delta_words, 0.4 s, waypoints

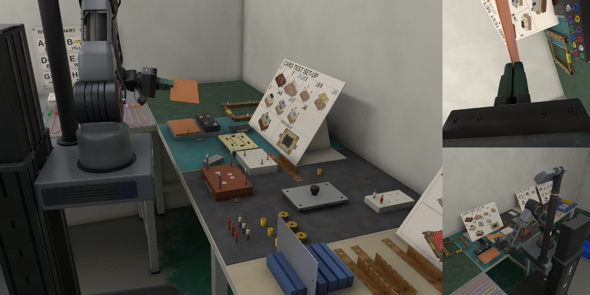R -188 349 1371, 98 16 15, -19 95 23, 0. Base. Camera 557, 0 40 92, 100 1 0

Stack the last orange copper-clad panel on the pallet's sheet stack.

R left 20 down 44 away 54 tipnear 11 ccw 10 tipright 6 close 1 B500500500
